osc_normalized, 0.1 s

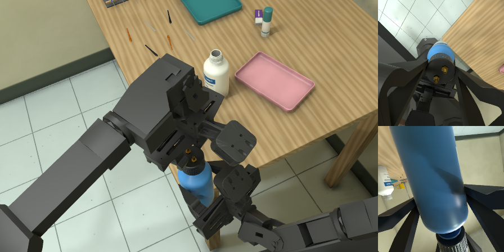R 330 66 150, 83 50 -27, -51 86 2, 61. L 333 67 233, -6 0 -100, 61 -79 -3, 44. Camera 58 99 772, 53 -7 -85, -27 -96 -8

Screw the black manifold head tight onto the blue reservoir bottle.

[0.000, 0.000, 0.000, 0.003, -0.002, 0.001, -0.69, 0.003, -0.004, 0.001, -0.016, -0.003, -0.311, -0.02]
